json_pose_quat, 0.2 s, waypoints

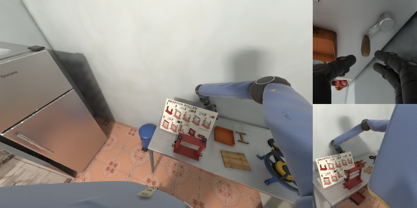R 950 -253 84, 18 -61 -77, 96 28 0, 38, tips 0 -31 176, 15 30 178, -15 30 178. Camera 135 28 877, 66 28 -70, 38 -92 0
{"arm": {"position": [0.950, -0.253, 0.084], "rotation": [0.271, 0.564, 0.753, -0.205], "gripper": 0.038, "thumb": [0.000, -0.031, 0.176], "index": [0.015, 0.030, 0.178], "middle": [-0.015, 0.030, 0.178]}}

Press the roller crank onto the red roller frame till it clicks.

{"arm": {"position": [0.949, -0.251, 0.067], "rotation": [0.269, 0.568, 0.750, -0.206], "gripper": 0.039, "thumb": [0.000, -0.030, 0.176]}}
